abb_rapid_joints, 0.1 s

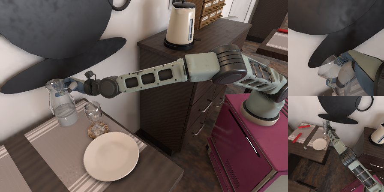R joints -24 58 -36 58 60 -11 59, 1268 31 170, 90 42 -15, 42 -91 -4, 49, tips 13 9 104, 18 69 105, 4 74 105, -10 77 102, -23 79 90. Camera 975 587 585, -6 -77 -64, -100 7 1
MoveAbsJ [-24.1,58.4,-35.7,58.0,60.0,-10.9,59.4], vmax, fine, tool0;
g_MoveTo 49.2;
Set_thumb [13.2,9.4,104.3];
Set_index [17.8,68.7,105.3];
Set_middle [4.0,73.5,104.9];
Set_ring [-10.2,77.4,102.1];
Set_little [-22.6,78.7,90.3];

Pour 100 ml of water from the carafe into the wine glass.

MoveAbsJ [-24.1,58.3,-35.6,58.0,60.1,-10.8,59.5], vmax, fine, tool0;
g_MoveTo 34.2;
Set_thumb [16.0,49.3,91.2];
Set_index [17.5,46.9,101.2];
Set_middle [3.9,59.8,103.0];
Set_ring [-10.2,70.9,101.8];
Set_little [-23.5,72.7,92.6];
